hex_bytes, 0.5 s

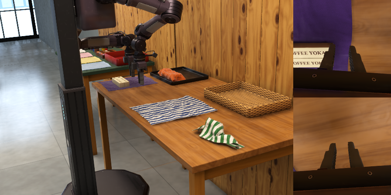R -62 508 1886, 0 100 0, 29 0 -96, 23. L -119 508 2077, 1 100 0, 29 0 -96, 26. Base. Camera 588, -2 30 95, 100 6 0

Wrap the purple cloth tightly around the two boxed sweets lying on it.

7F780E7FB800800800CB17FA8037FA7FF803807C95800800800
